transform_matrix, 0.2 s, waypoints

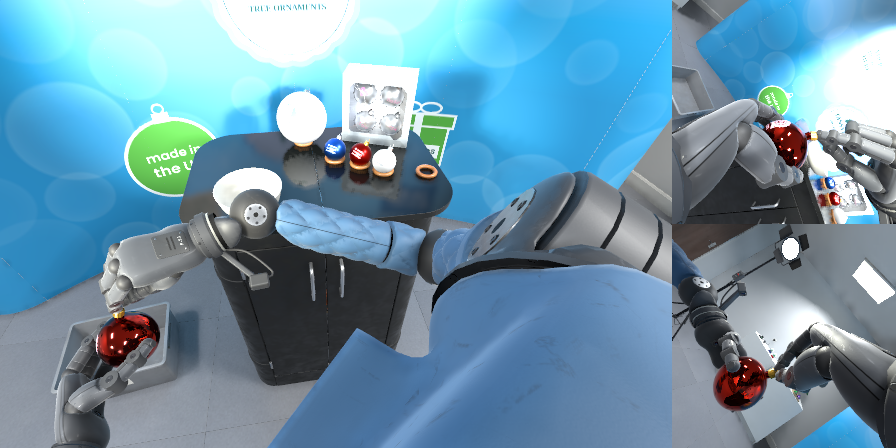R 473 -98 1075, 50 51 -70, 8 77 63, 0, tips 16 43 123, 24 52 124, 6 45 63, -14 43 56. L 460 -77 1013, 12 -98 14, -96 -8 27, 71, tips 17 -7 123, 28 -93 125, 6 -95 124, -16 -89 121. Head -54 44. Camera 80 -67 1472, 43 -58 -69, -81 -59 0
right matrix: -0.864 0.084 0.497 0.473 0.371 0.774 0.513 -0.098 -0.341 0.627 -0.700 1.075; gripper: 0.000; thumb: 0.016 0.043 0.123; index: 0.024 0.052 0.124; middle: 0.006 0.045 0.063; ring: -0.014 0.043 0.056
left matrix: 0.260 -0.959 0.116 0.460 0.162 -0.075 -0.984 -0.077 0.952 0.274 0.136 1.013; gripper: 0.071; thumb: 0.017 -0.007 0.123; index: 0.028 -0.093 0.125; middle: 0.006 -0.095 0.124; ring: -0.016 -0.089 0.121
head: -0.936 0.766

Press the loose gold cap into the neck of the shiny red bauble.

right matrix: -0.865 0.086 0.494 0.474 0.368 0.777 0.510 -0.097 -0.340 0.623 -0.704 1.073; thumb: 0.020 0.051 0.120; index: 0.023 0.043 0.121; middle: 0.006 0.044 0.063; ring: -0.013 0.042 0.056
left matrix: 0.257 -0.959 0.120 0.461 0.148 -0.084 -0.985 -0.076 0.955 0.271 0.121 1.013; gripper: 0.056; thumb: 0.021 -0.044 0.116; index: 0.027 -0.068 0.125; middle: 0.004 -0.082 0.123; ring: -0.017 -0.089 0.121
head: -0.935 0.766
